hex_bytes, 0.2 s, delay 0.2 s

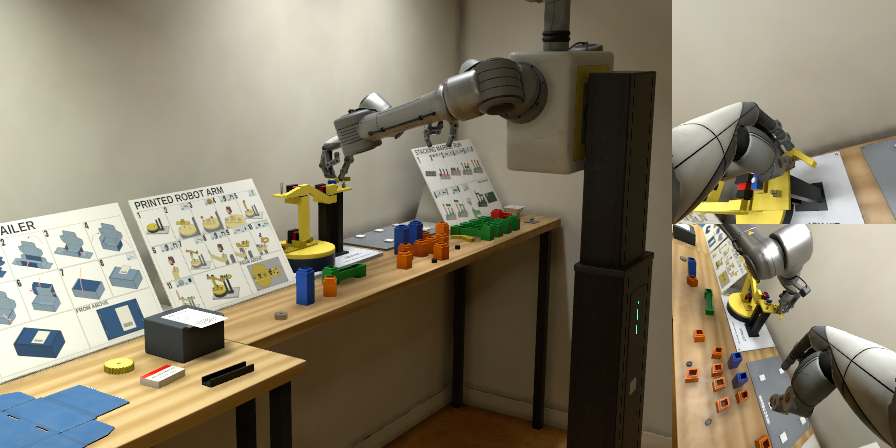R 311 283 2666, 0 100 -1, -100 0 -9, 26, tips 14 21 134, 17 80 135, 7 47 80, -11 44 71. L 2 371 2571, -4 100 0, 95 4 -31, 6, tips 17 -40 134, 26 -62 135, 6 -62 135, -11 -47 60. Base. Camera 604, 0 20 98, 100 0 0

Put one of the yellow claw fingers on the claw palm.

800800800800800800BFF8008008008008008008008008008008008008067F383C800800800FFF800800800800800800800800800800800800800800800
